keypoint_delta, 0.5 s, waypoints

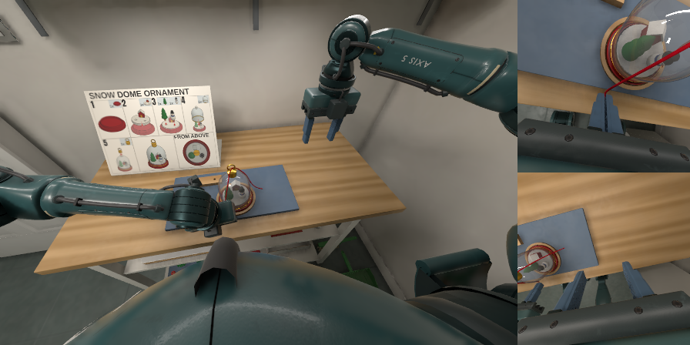R 159 271 383, -1 100 1, 99 0 17, 60. L -106 457 236, 6 93 36, 97 -14 18, 1. Base. Camera 504, 0 73 68, 100 0 0

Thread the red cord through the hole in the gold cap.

R501500501503500500503499500 L500499500519498504482503497 B500500500
